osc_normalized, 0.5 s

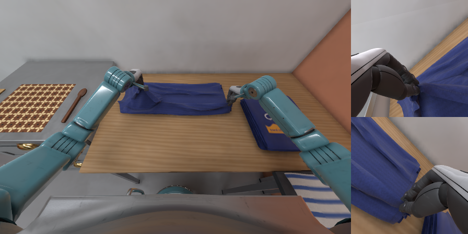R 575 -295 873, 0 0 -100, 100 0 0, 0, tips 15 38 125, 22 50 125, 7 49 125. L 635 184 939, 29 1 -96, -96 0 -29, 0, tips 15 -39 125, 22 -51 126, 6 -50 125. Base. Head 0 55. Camera 139 0 1355, 57 0 -82, 0 -100 0

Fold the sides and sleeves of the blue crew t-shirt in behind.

[0.083, 0.001, -0.057, 0.000, 0.000, 0.000, 1.00, 0.000, 0.000, 0.000, 0.000, 0.000, 0.000, 0.000, 0.000, 0.000, 0.258, -0.010, -0.159, 0.000, -0.060, 0.000, 1.00, 0.000, 0.000, 0.000, 0.000, 0.000, 0.000, 0.000, 0.000, 0.000, 0.000, 0.000, 0.000, 0.000, 0.000]
